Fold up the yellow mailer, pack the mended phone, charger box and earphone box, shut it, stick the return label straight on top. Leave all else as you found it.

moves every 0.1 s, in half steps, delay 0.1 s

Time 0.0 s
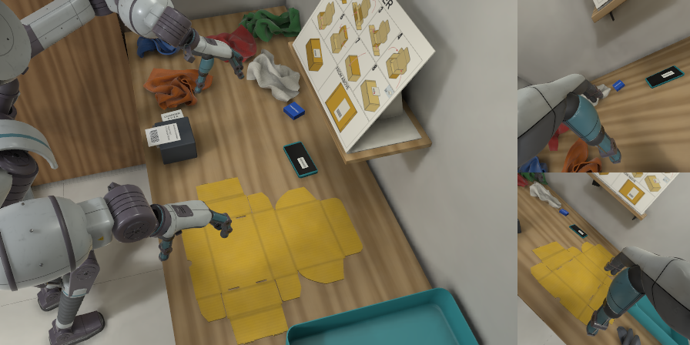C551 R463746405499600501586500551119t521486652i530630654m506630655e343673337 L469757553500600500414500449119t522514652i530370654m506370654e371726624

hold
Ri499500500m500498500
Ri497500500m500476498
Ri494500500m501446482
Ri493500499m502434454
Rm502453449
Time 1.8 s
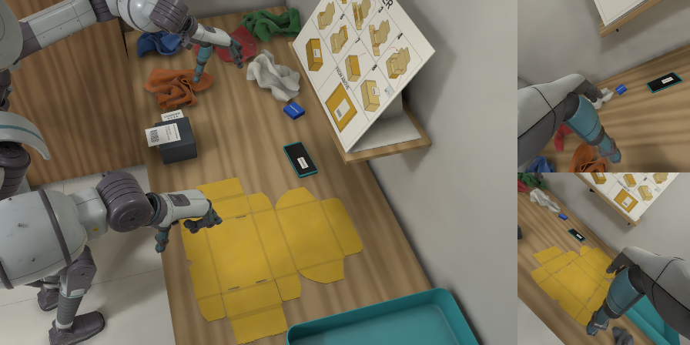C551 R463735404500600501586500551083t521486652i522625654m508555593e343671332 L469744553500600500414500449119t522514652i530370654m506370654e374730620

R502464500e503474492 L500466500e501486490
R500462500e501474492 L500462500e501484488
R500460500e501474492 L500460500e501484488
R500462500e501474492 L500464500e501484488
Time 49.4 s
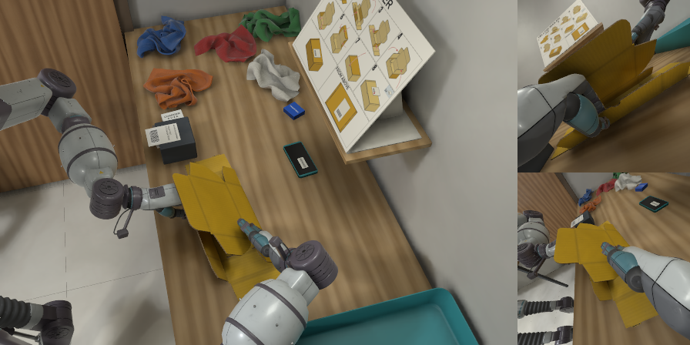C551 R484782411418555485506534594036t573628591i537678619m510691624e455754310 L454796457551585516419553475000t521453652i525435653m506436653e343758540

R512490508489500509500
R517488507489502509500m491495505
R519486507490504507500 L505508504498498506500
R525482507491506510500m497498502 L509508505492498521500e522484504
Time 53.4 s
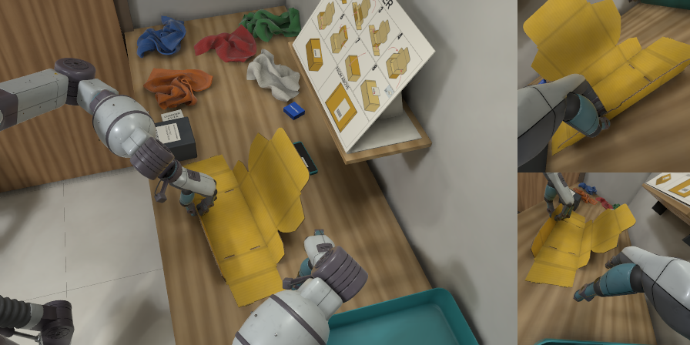C551 R533772398500600500496500600107t552511656i530633652m506642652e458741298 L457795458489599496405488470000t521453652i525435653m506436653e363747541

Rt490491497
Rt494503500i500497501m500495500 L494514498
Rt497509501i500494500m500493500 L494506498
Rt499512501i500491500m500491500 L494500498501502504500
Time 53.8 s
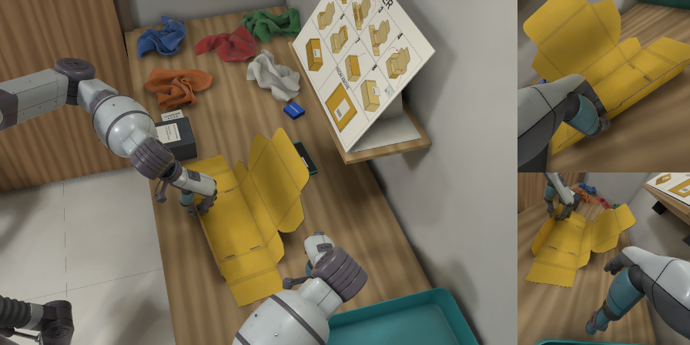C551 R533772398500600500497500600119t523488652i530627654m506629654e458741298 L457795458489599496405488470000t521453652i525435653m506436653e363747541

R500500500t499511500i500490499m500490500 L494498500501506504500
Rt500511500i500491500m500489500 L493498502499512502500
Rt500511500i500490500m500489500 L492498506499514502500
Rt500511500i500490500m500489500 L493500504499512502500
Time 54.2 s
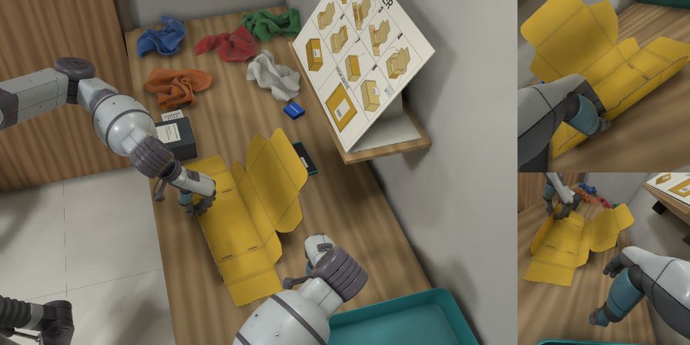C551 R534772398500600500497500600092t521503653i530614655m506617654e458741298 L455795458487599497404487474000t521453652i525435653m506437653e362746542

Rt500511500i500489500m500489500 L498500501
Rt500511500i500490500m500489500
Rt500510500i500489500m500489500
Rt500509500i500489500m500489500
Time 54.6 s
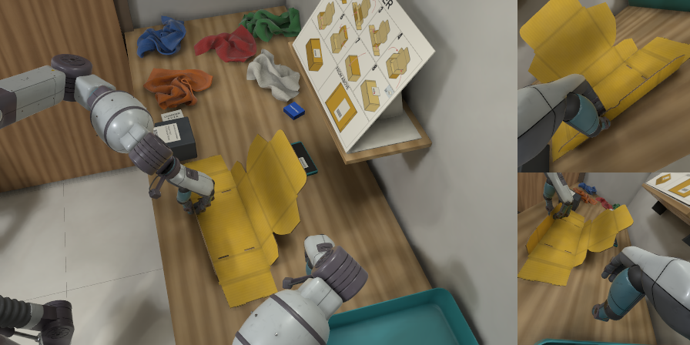C551 R534772398500600500497500600065t522517653i530601655m506603654e458741298 L455794459487599497403486479000t522453652i525435653m506437653e360745543

Rt500508500i500489500m500489500
R499502502501502502500t500508500i500495500m500490500
R495508505506512508500t500502500i500495500m500495500 L500504500
R490514507513524514500t500503500m500497500
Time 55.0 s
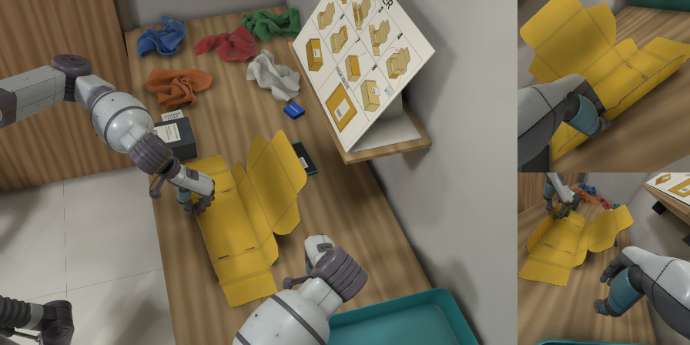C551 R533772399500600500497500600041t521527653i530588655m506589654e458741298 L455794459487599497403486479000t522453652i525435653m506437653e360745543

R487516509515530519500t500501500e479524478 L500506500
R485516510515530519500t500508498i500495498m500497499e477524477
R486516513515530519500t500502500i500499500m500499500e475526478 L498506499
R484518512517532519500i500501500
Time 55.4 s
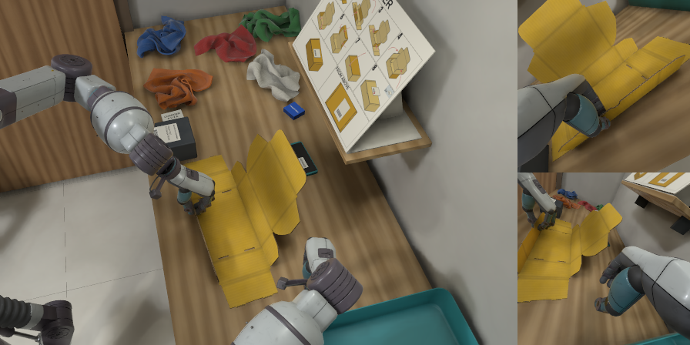C551 R531775401489599511517491598034t522531653i530584654m506585654e455745294 L455795459487599497403486479000t522453652i525435653m506437653e360745543

R487516511517532519500 L500508500
R485518508517530519500t500499500 L500510500
R485516510517530519500 L500512500
R484520512515530519500
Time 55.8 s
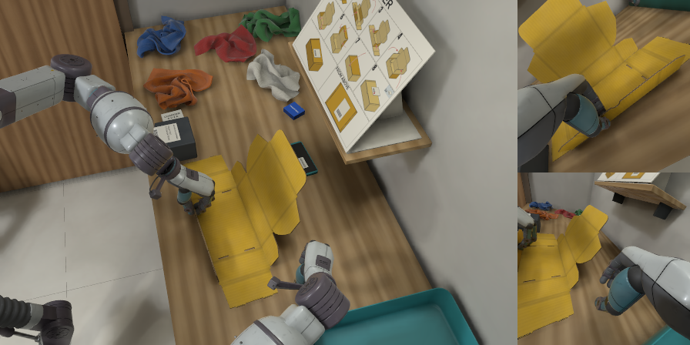C551 R527778404479594526540484590034t521531653i530585654m506585654e449752290 L455795459487599497403487479000t522454652i525435653m506437653e360745543

R486520513515530519500 L498514499
R487518511515532519500
R485518510517532519500 L498516499
R484518512517530519500
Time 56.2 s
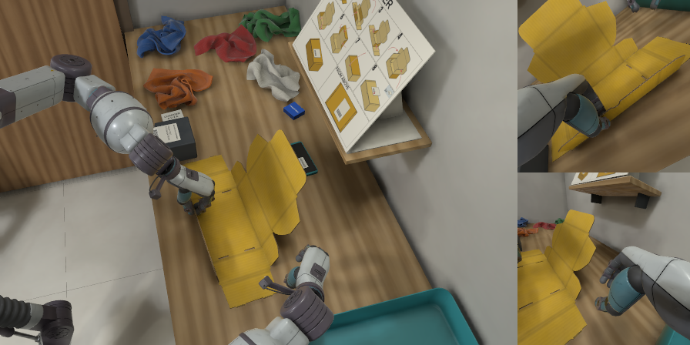C551 R523781407474587542562482577034t521531653i530585654m506585654e443758285 L455795459487599497403487479000t522454652i525436653m506437653e360745543

R484520512515530519500 L496518499
R484520512515530519500
R482520512515530519500 L496518499
R485518510516530517500e468520481 L496520499
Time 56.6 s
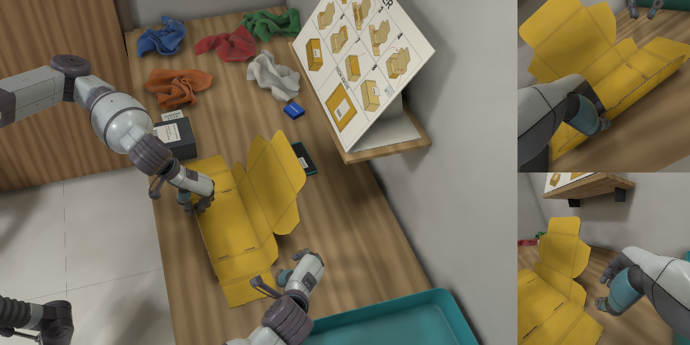C551 R519784410473577557579484559034t521531653i530585654m506585654e436764281 L455795459487599497403487479000t522454652i525436653m506437653e360745543

R492512508509520511500
hold
R501502502
hold
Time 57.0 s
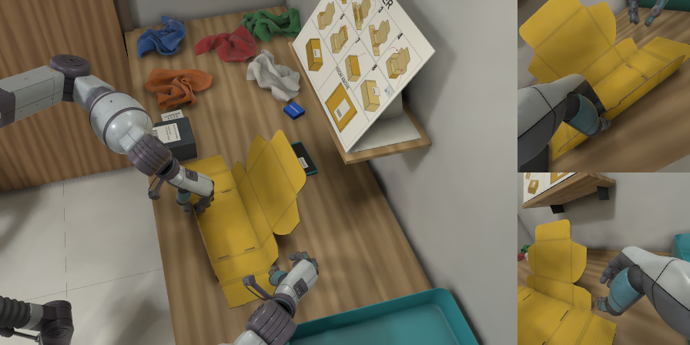C551 R517786412476571566588488546034t521531653i530585654m506585654e431766279 L454795459488599497403487479000t522454652i525436653m506437653e360745543

hold
hold
R504502501
hold
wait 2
